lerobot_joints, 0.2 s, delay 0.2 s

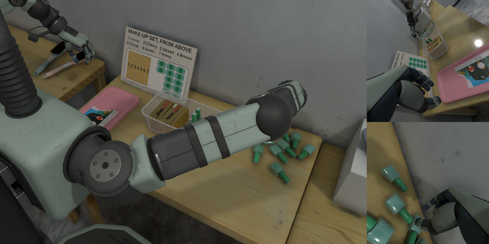R joints 114 42 33 71 17 -19 -76, 635 -337 54, 5 -8 -100, 87 50 0, 12, tips 13 22 104, 13 57 105, 6 37 63, -8 34 55. L joints 140 80 59 119 65 -28 -102, 399 281 175, 1 0 -100, -47 88 -1, 23, tips 12 -22 104, 18 -57 105, 4 -57 106, -11 -57 102. Torso joints 619. Base. Camera -146 -520 795, 57 41 -71, 57 -82 -1
{"right_j1.pos": 114.3, "right_j2.pos": 41.8, "right_j3.pos": 33.3, "right_j4.pos": 71.4, "right_j5.pos": 16.8, "right_j6.pos": -18.8, "right_j7.pos": -75.7, "right_grip.pos": 15, "right_thumb_x.pos": 12.5, "right_thumb_y.pos": 22.2, "right_thumb_z.pos": 104.1, "right_index_x.pos": 12.7, "right_index_y.pos": 57.3, "right_index_z.pos": 105.5, "right_middle_x.pos": 5.5, "right_middle_y.pos": 36.8, "right_middle_z.pos": 62.6, "right_ring_x.pos": -8.4, "right_ring_y.pos": 33.9, "right_ring_z.pos": 55.2, "left_j1.pos": 140.3, "left_j2.pos": 80.2, "left_j3.pos": 59.2, "left_j4.pos": 119.4, "left_j5.pos": 64.7, "left_j6.pos": -28.4, "left_j7.pos": -101.9, "left_grip.pos": 28, "left_thumb_x.pos": 12.2, "left_thumb_y.pos": -21.7, "left_thumb_z.pos": 104.2, "left_index_x.pos": 17.7, "left_index_y.pos": -56.7, "left_index_z.pos": 105.1, "left_middle_x.pos": 3.7, "left_middle_y.pos": -57.0, "left_middle_z.pos": 105.7, "left_ring_x.pos": -10.7, "left_ring_y.pos": -56.8, "left_ring_z.pos": 102.3, "t1.pos": 618.9, "forward.pos": 0.0, "left.pos": 0.0, "turn_left.pos": 0.0}

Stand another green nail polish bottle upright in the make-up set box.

{"right_j1.pos": 112.9, "right_j2.pos": 42.1, "right_j3.pos": 33.2, "right_j4.pos": 71.6, "right_j5.pos": 15.8, "right_j6.pos": -17.7, "right_j7.pos": -75.7, "right_grip.pos": 15, "right_thumb_x.pos": 12.8, "right_thumb_y.pos": 22.6, "right_thumb_z.pos": 104.1, "right_index_x.pos": 13.1, "right_index_y.pos": 57.0, "right_index_z.pos": 105.4, "right_middle_x.pos": 5.5, "right_middle_y.pos": 36.6, "right_middle_z.pos": 61.8, "right_ring_x.pos": -8.4, "right_ring_y.pos": 34.0, "right_ring_z.pos": 55.2, "left_j1.pos": 140.3, "left_j2.pos": 80.1, "left_j3.pos": 59.2, "left_j4.pos": 119.4, "left_j5.pos": 64.7, "left_j6.pos": -28.4, "left_j7.pos": -101.9, "left_grip.pos": 29, "left_thumb_x.pos": 12.5, "left_thumb_y.pos": -21.0, "left_thumb_z.pos": 104.2, "left_index_x.pos": 17.7, "left_index_y.pos": -56.7, "left_index_z.pos": 105.2, "left_middle_x.pos": 3.7, "left_middle_y.pos": -57.0, "left_middle_z.pos": 105.7, "left_ring_x.pos": -10.7, "left_ring_y.pos": -56.3, "left_ring_z.pos": 102.3, "t1.pos": 618.9, "forward.pos": 0.0, "left.pos": 0.0, "turn_left.pos": 0.0}
